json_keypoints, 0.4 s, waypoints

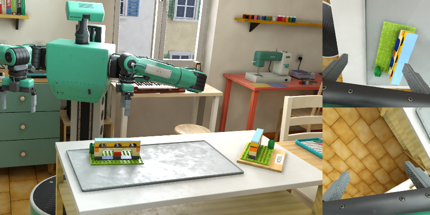R 633 -87 1000, 0 1 -100, 0 100 1, 110. L 454 314 989, 1 -1 -100, 95 32 1, 110. Base. Camera 2073 570 1514, -95 -6 -29, -9 99 9
{"right": {"points": [632.2, -87.4, 1120.5, 632.6, -151.7, 1000.1, 632.7, -21.7, 1000.9]}, "left": {"points": [452.6, 314.9, 1109.3, 515.4, 334.9, 989.9, 392.3, 293.1, 988.8]}, "base": [0.0, 0.0, 0.000]}

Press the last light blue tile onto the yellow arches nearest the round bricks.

{"right": {"points": [633.2, -86.8, 1119.8, 633.0, -151.9, 999.9, 633.0, -21.9, 999.8]}, "left": {"points": [441.7, 319.2, 1119.2, 503.6, 340.3, 999.4, 380.5, 298.5, 999.0]}, "base": [-0.1, -0.2, 0.000]}
